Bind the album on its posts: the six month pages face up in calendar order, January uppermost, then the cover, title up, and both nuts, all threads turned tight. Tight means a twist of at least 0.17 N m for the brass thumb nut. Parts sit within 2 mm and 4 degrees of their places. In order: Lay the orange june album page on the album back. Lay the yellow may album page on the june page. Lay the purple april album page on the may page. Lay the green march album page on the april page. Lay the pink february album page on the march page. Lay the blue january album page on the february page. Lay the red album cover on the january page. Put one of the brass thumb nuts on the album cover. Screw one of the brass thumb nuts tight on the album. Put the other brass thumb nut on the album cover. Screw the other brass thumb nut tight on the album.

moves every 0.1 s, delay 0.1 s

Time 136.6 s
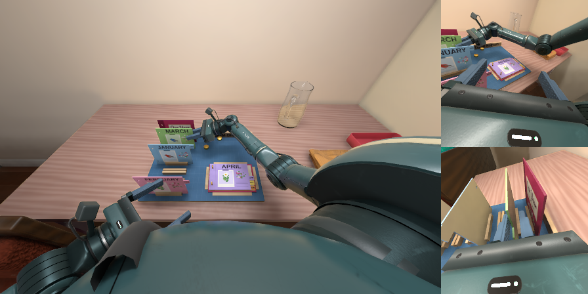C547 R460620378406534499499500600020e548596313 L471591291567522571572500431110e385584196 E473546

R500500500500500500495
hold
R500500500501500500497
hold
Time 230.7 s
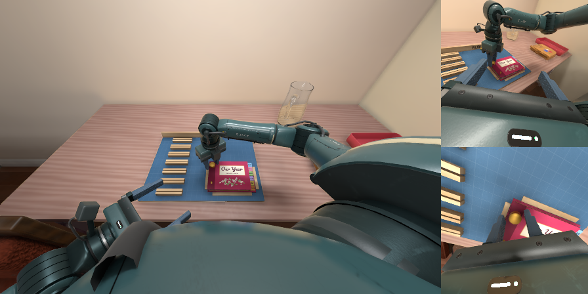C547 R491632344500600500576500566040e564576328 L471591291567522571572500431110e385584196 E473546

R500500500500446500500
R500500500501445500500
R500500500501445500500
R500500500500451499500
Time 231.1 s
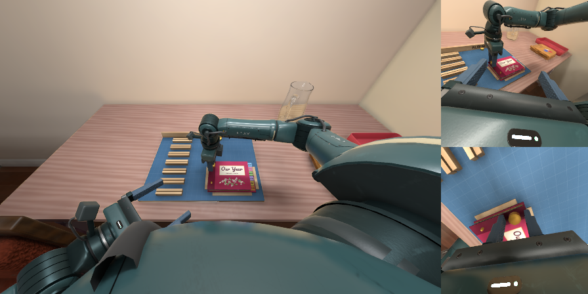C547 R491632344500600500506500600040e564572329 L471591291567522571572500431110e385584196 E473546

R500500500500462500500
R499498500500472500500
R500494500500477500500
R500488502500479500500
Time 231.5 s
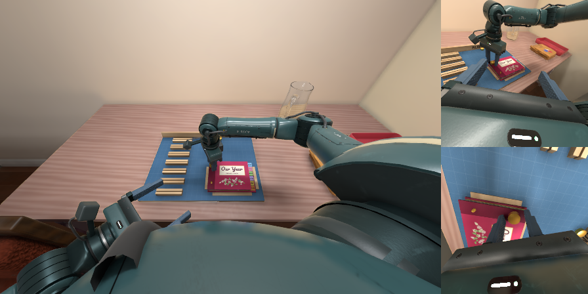C547 R491632344500600500456500590040e564569331 L471591291567522571572500431110e385584196 E473546

R502484506500481500500
R503484516500481500500
R505489530500481500500
R506494542500480500500
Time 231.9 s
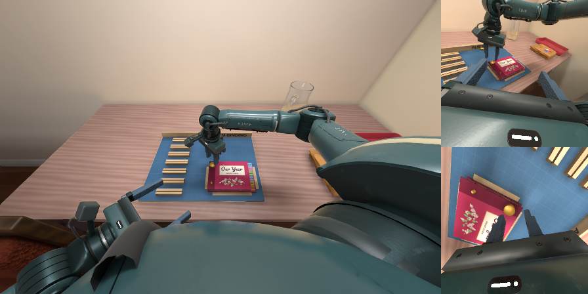C547 R492625351500600500429500571040e564564333 L471591291567522571572500431110e385584196 E473546

R507497549500480500500
R508499553500480500500
R509499553501480500500
R509500552501480500500
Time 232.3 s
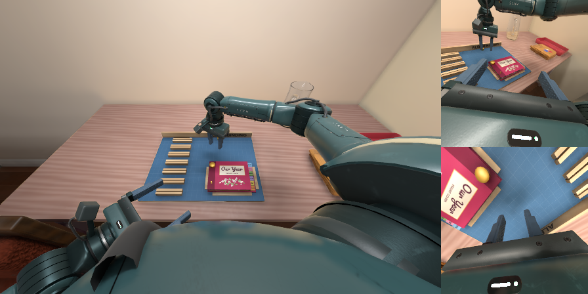C547 R495625370500600499414500551040e561562334 L471591291567522571572500431110e385584196 E473546

R508501552501480500500
R506505544501480500500
R504511533501480500500
R503515521501480499500
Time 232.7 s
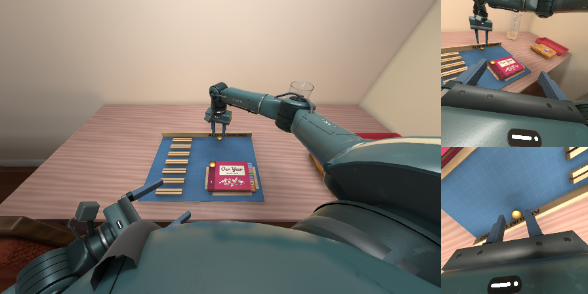C547 R498626390499600500403499524040e550559336 L471591291567522571572500431110e385584196 E473546

R501515510501480499500
R500512502501484500500
R500508500500492500500
R500504500500498500500
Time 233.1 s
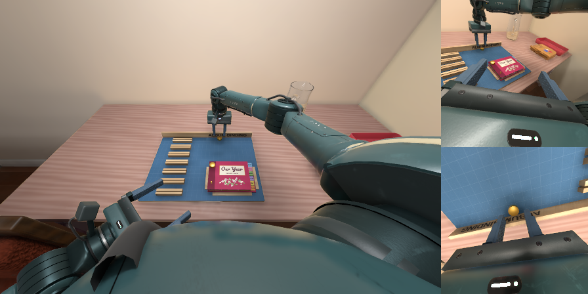C547 R498631393500600500400500499040e543560335 L471591291567522571572500431110e385584196 E473546

hold
hold
hold
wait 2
R501502500
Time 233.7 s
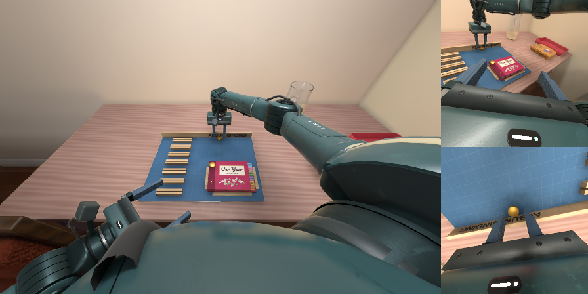C547 R498632393500600500400500499040e542561335 L471591291567522571572500431110e385584196 E473546

R501505499
R501508499
R501510499
R501511500
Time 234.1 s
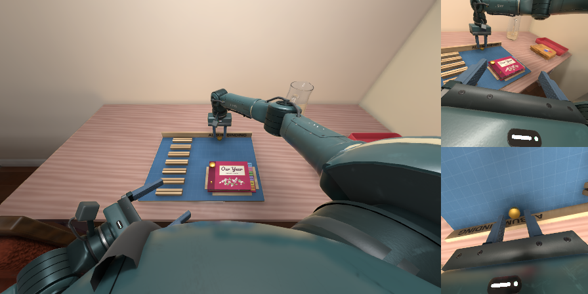C547 R499634393500600500400500499040e542562335 L471591291567522571572500431110e385584196 E473546

R500511500
R500509500
R500506500
R500503500
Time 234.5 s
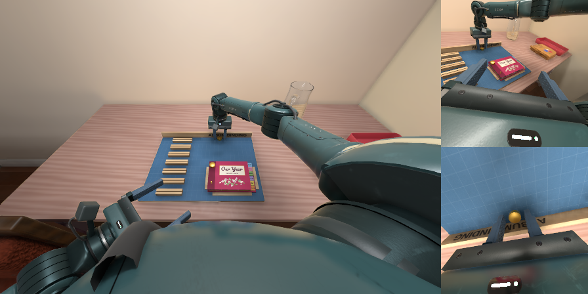C547 R499639393500600500400500499040e540563334 L471591291567522571572500431110e385584196 E473546

hold
hold
R500499500500500500497
hold
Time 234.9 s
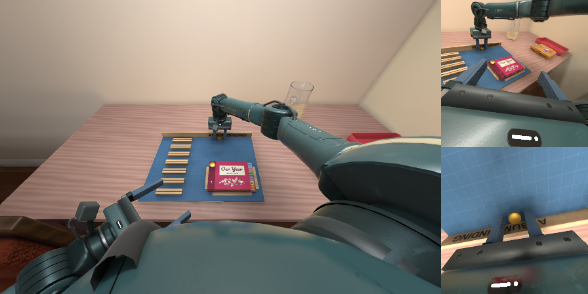C547 R499639393500600500400500499037e540564334 L471591291567522571572500431110e385584196 E473546

R500500500500500500497
R500500500
R500500500500500500497
hold
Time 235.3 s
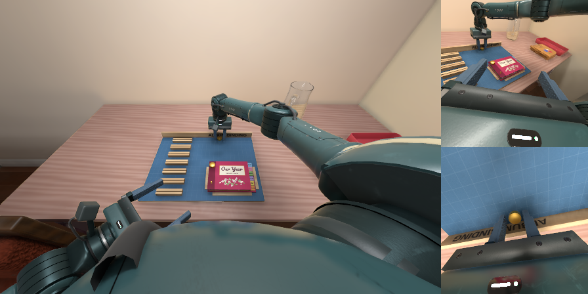C547 R499639393500600500400500499031e540564334 L471591291567522571572500431110e385584196 E473546

R500500500500500500497
hold
R500500500500500500497
hold
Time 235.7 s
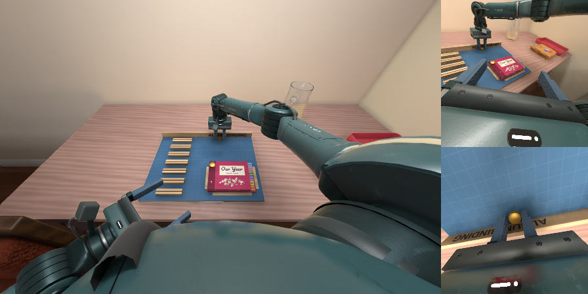C547 R499639393500600500400500499025e540564334 L471591291567522571572500431110e385584196 E473546

R500500500500500500497
hold
R500500500500500500497
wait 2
R500495500
R500489500500500500497
R500481499500503500500
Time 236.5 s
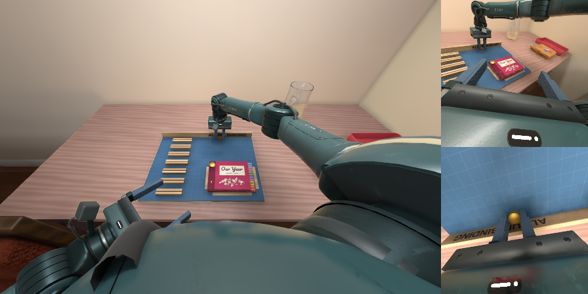C547 R499637393500600500400500499024e541563334 L471591291567522571572500431110e385584196 E473546

R500476497500506500500
R499476490500508500500
R497481480500508500500
R496489468500508500500
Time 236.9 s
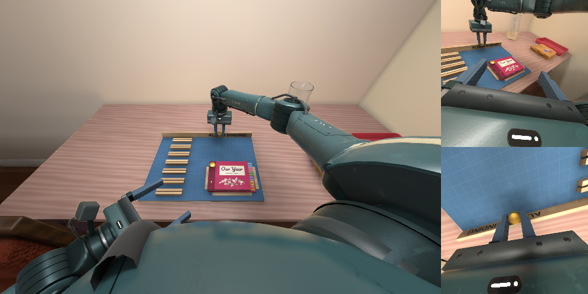C547 R498628389500600500400500509024e550560335 L471591291567522571572500431110e385584196 E473546

R496495460500508500500
R496499456499508500500
R495500455499508500500
R494500455499508500500
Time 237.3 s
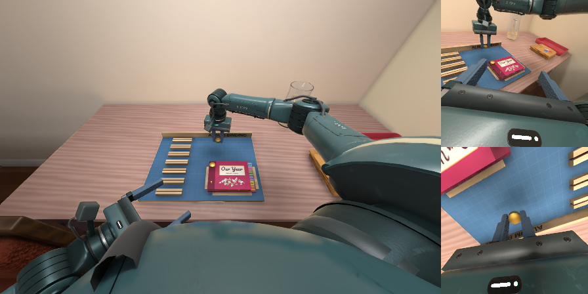C547 R497626373500600501402500520024e559560335 L471591291567522571572500431110e385584196 E473546

R494500455499508500500
R494500455499508500500
R495500454500508500500
R494499455500507500500
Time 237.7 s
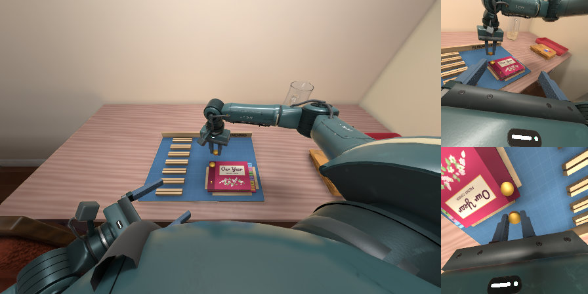C547 R494626354500600500405500531024e565562333 L471591291567522571572500431110e385584196 E473546

R494499455499507500500
R495500455499508500500
R495500457500508500500
R495502463500508500500
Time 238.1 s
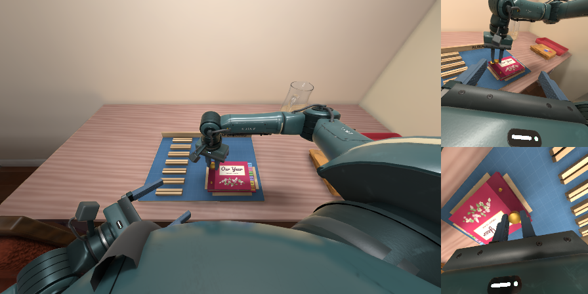C547 R492625333500600501410500543024e567565332 L471591291567522571572500431110e385584196 E473546

R496504471499508500500
R498506482499505500500
R499508492
R499506498
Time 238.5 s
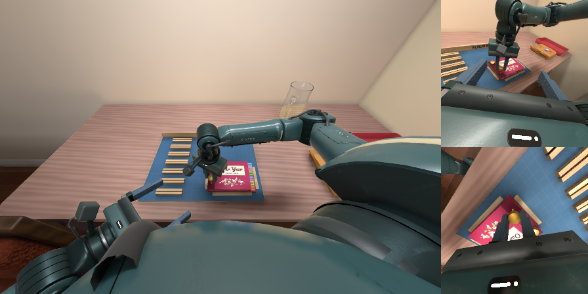C547 R491628324500600500413500549024e566568331 L471591291567522571572500431110e385584196 E473546

R500503500
R500501501
hold
hold
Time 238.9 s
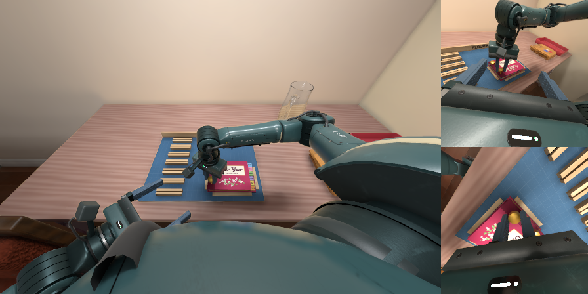C547 R491629324500600500413500549024e565568331 L471591291567522571572500431110e385584196 E473546

R500500500
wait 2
R500500499
R501501499
R501501498
R501502498
R500503499
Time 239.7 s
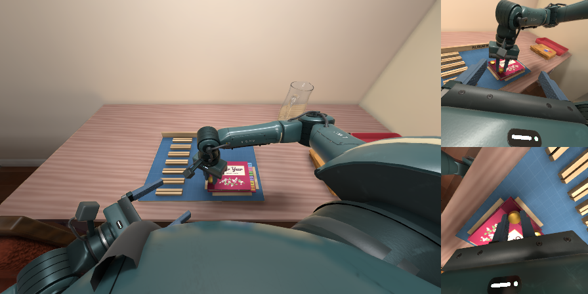C547 R491629324500600500413500549024e566568331 L471591291567522571572500431110e385584196 E473546

R500504500
R500504500
R500504500
hold
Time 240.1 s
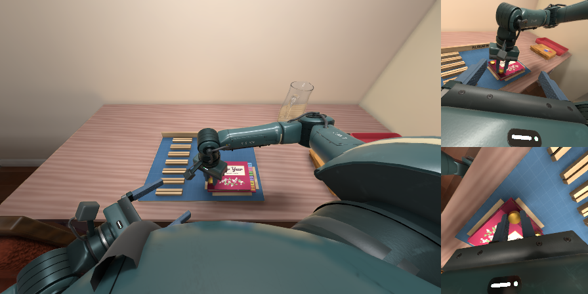C547 R491631323500600500413500549024e566569330 L471591291567522571572500431110e385584196 E473546

R500501500
R500501500
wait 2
R500501500500511500500
R500501500500524500500
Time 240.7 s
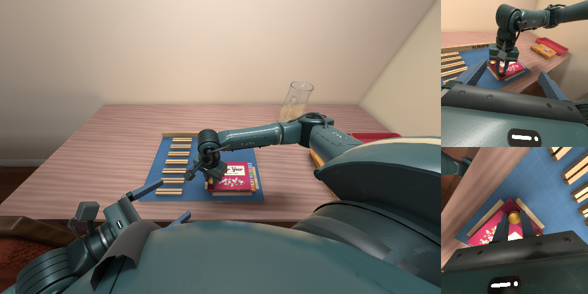C547 R491631324500600500416500554024e566569330 L471591291567522571572500431110e385584196 E473546

R499501500500537500500
R499502500500547500500
R499502500500553501500
R500502500500554501500e501515492
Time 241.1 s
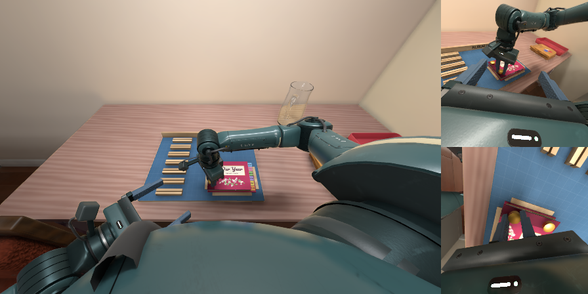C547 R491631324500600500464500593024e566573328 L471591291567522571572500431110e385584196 E473546

R500502500500554501500
R499502500500554500500
R499502500500554500500
R499502500500554501500
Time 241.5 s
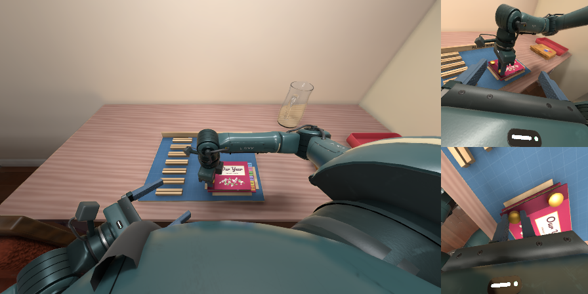C547 R491632324501600500532500595024e566578326 L471591292568522570571500430110e383584198 E473546

R500502500500555501500
R500502500500555501500
R500502500500554501500
R500502500500554501500
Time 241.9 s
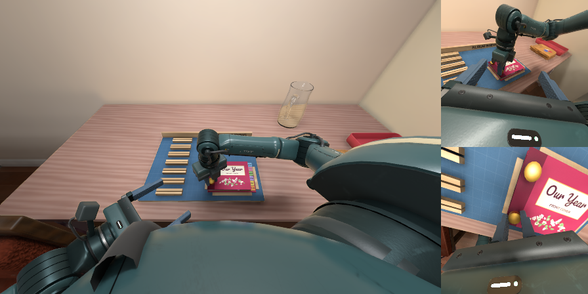C547 R492632324500600500590500544024e566583323 L471591292568522570571500430110e383584198 E473546

R499502500499554501500
R499502500499554501500
R500502500500554501500e499507495
R500502500500554500500e500500500
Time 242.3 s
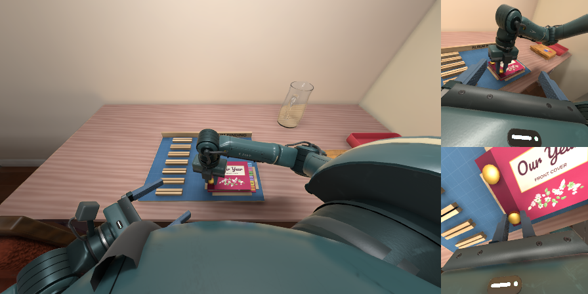C547 R491632324500600500595500469024e565589319 L471591292568522570571500430110e383584198 E473546

R500502500499555501500e500501499
R499502500500552501500
R499502500500543500500
R499502500500532500500
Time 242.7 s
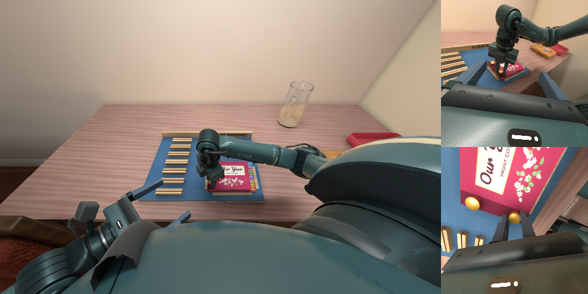C547 R491632324500600500548500412024e565590318 L471591292568522570571500430110e383584198 E473546

R500502500500518501500
hold
R500502500500501500500
hold
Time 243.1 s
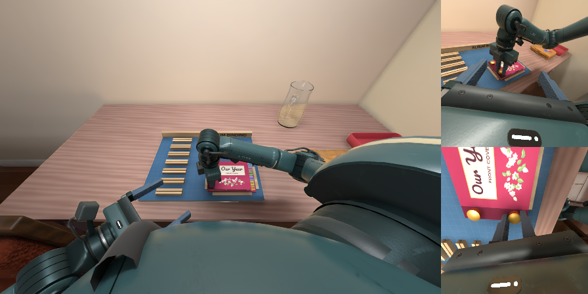C547 R491631324500600500529500404024e564592316 L471590291567522571572500431110e385584196 E473546

R499502500500500500511
hold
hold
hold
hold
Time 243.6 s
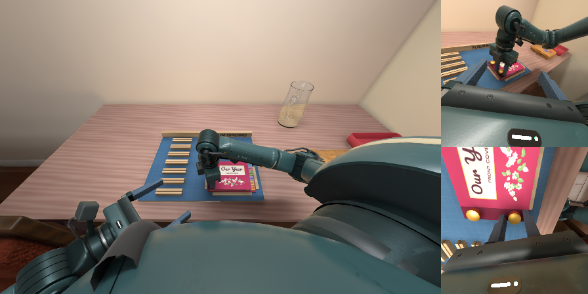C547 R491631324500600500529500404035e564592316 L471590291567522571572500431110e385584196 E473546

hold
R500499500500489500500
R500499500500477500500
R500500500500463500500
R501500500500452500500
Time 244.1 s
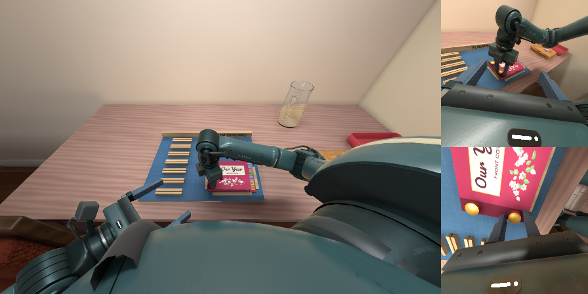C547 R491631324500600500557500418035e564589318 L471590291567522571572500431110e385584196 E473546

R501500500500448500500
R500500500500447499500
R500500500500447499500
R500499500500446500500
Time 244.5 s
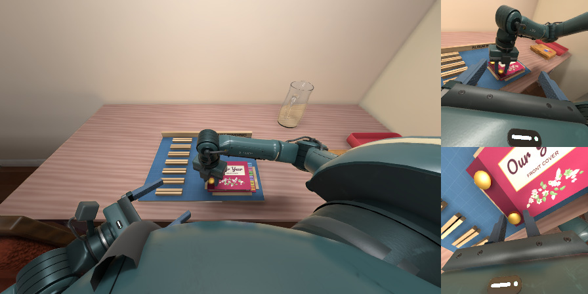C547 R491631324500600500598499480035e565583322 L471590291567522571572500431110e385584196 E473546

R500500500500447500500
R500500500500447500500
R500500500500446500500
R500499500500446500500
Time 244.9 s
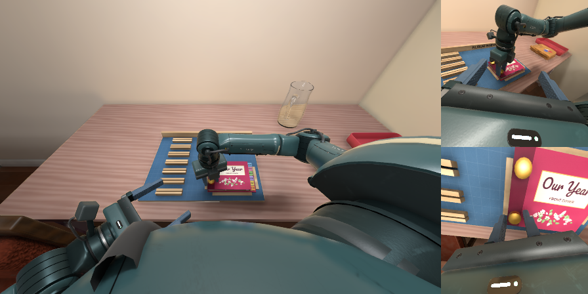C547 R491631324500600500584500555035e566578326 L471590291567522571572500431110e385584196 E473546

R500500500500447500500
R500500500500447500500
R500500500500447500500
R500499500500446500500
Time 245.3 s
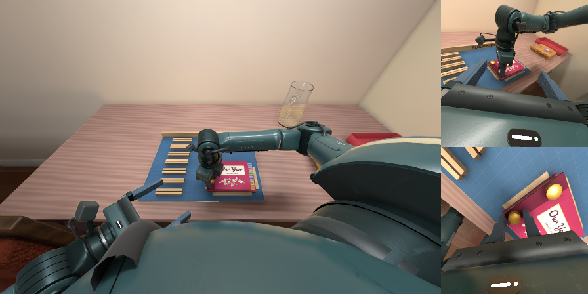C547 R491631324500600500522500598035e566574328 L471590291567522571572500431110e385584196 E473546

R500499500501446500500
R500500500500447500500
R500500500500447499500
R500500501500447499500
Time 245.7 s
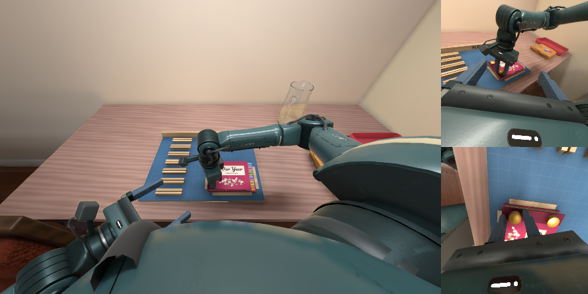C547 R491631324500600500447500585035e565569330 L471590291567522571572500431110e385584196 E473546

R500500500500446500500
R500500500500447500500
R500499500500447500500
R500500500500447500500e498489504
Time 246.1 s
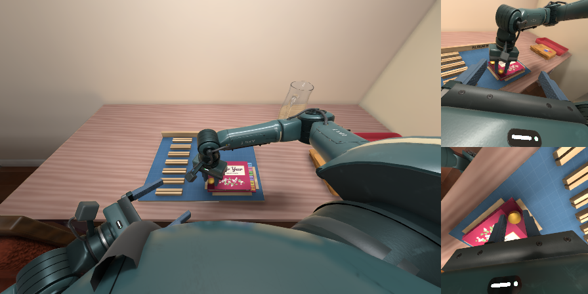C547 R491631324500600500403500523035e565565332 L471590291567522571572500431110e385584196 E473546

R501500500500446499500
R500500500500446499500
R500500499500446500500
R500500500500447500500
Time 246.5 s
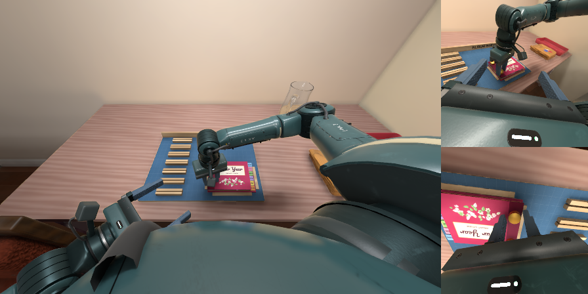C547 R491631323500600500415500447035e564561333 L471591291567522571572500431110e385584196 E473546

R500500500500447500500
R499499500500449500500
R500499500501457500500
R500500500501469499500
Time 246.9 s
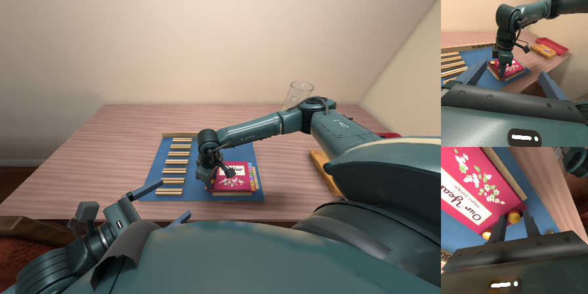C547 R491631323500600500470500405035e564558334 L471591291567522571572500431110e385584196 E473546

R500500500500483500500
R500500500
hold
hold
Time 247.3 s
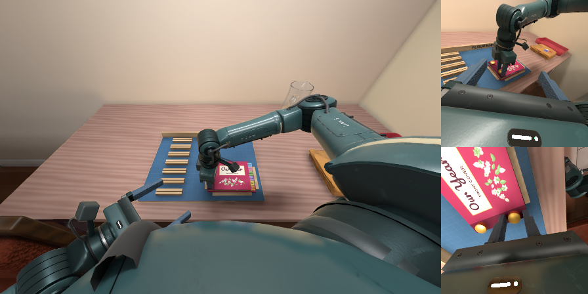C547 R491631323499600500485500401035e564558334 L471591291567522571572500431110e385584196 E473546

R500500500500500499497
hold
R499500501500500500497
hold
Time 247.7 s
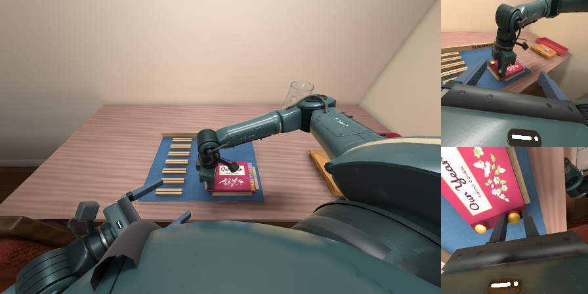C547 R491631324500600500485500401029e563558335 L471591291567522571572500431110e385584196 E473546

R500500500500500500497
hold
R500500500500500500497
R500500500
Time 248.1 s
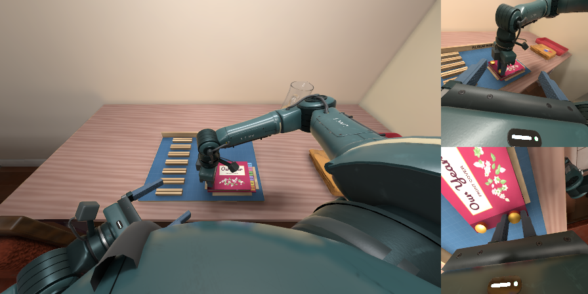C547 R491631324500600500485500401024e563558335 L471591291567522571572500431110e385584196 E473546

R500500500500500500497
hold
R500500500500500500497
hold
R500500500500506500500
R500500500500517500500
R500500500500530501500
R500500500500543501500
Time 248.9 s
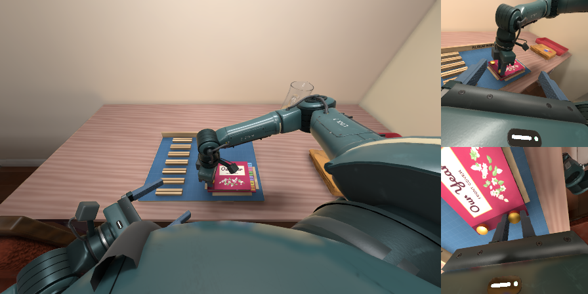C547 R491631324500600500474500403024e563558334 L471591291567522571572500431110e385584196 E473546

R500500500500551500500e501504499
R500500500500554500500
R499500500500554501500
R500500500500554501500
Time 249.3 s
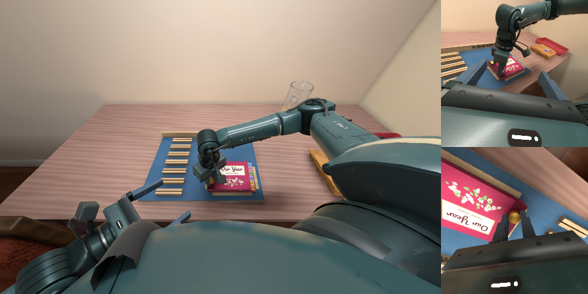C547 R491631324500600500414500450024e564561333 L471591291567522571572500431110e385584196 E473546

R499500500499554501500
R499500500499554501500
R499500500500554501500
R499500500500554501500
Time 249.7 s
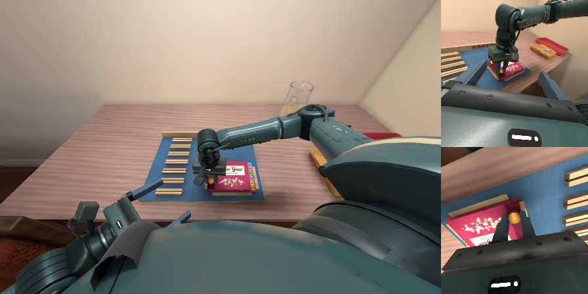C547 R491631324500600500403500526024e565565332 L471590291567522571572500431110e385584196 E473546

R499500499500554501500
R499500499500554501500
R499500500500554501500
R499500500500554501500
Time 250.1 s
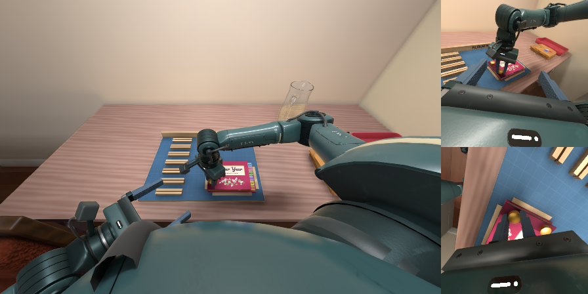C547 R491631324501600500450500587024e565570330 L471591291567522571572500431110e385584196 E473546

R499500500500554501500
R498500500500554501500
R498500500500554501500
R498500500500554501500
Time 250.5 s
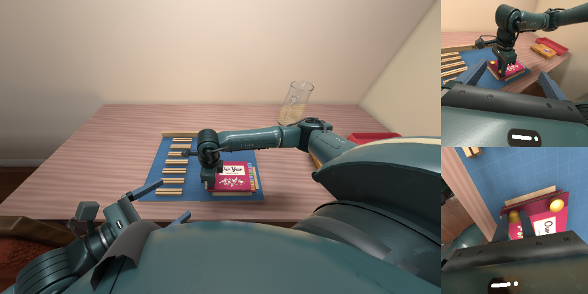C547 R491631324501600500516500599024e566573328 L471591291567522571572500431110e385584196 E473546

R498500500500554501500
R498500500500554501500
R498500500500554501500
R498500500500554501500
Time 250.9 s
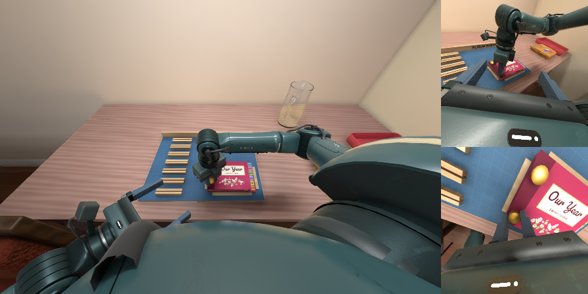C547 R491631324500600500587500550024e566579325 L471591291567522571572500431110e385584196 E473546

R498500500500554501500
R498501500500553501500
R498501500500554501500
R499501500500555501500
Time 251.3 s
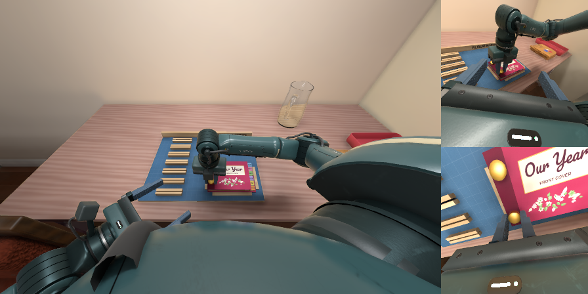C547 R491631324500600500596500474024e565584322 L471590291567522571572500431110e385584196 E473546

R499501500500553501500
R499501500500554501500
R499501499500548501500
R499501499500537500500
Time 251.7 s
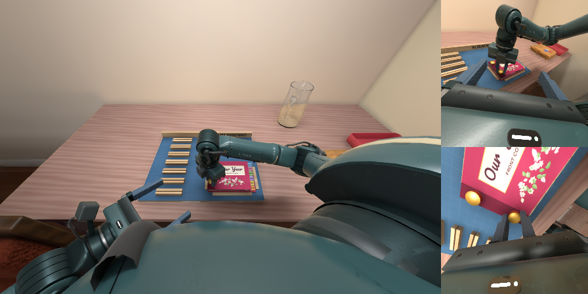C547 R491631324500600500550500413024e564590317 L471591291567522571572500431110e385584196 E473546

R499501499500524500500
R499501499500511500500
hold
hold
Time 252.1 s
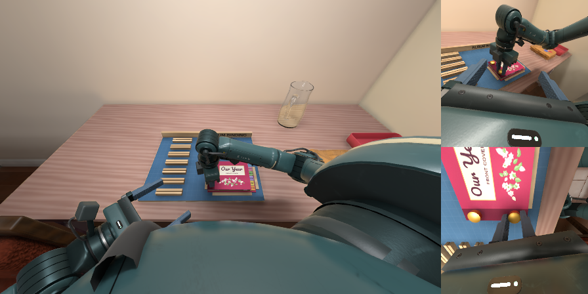C547 R491631324500600500522500403024e563592316 L471591291567522571572500431110e385584196 E473546

R499501499500499501511
hold
hold
hold
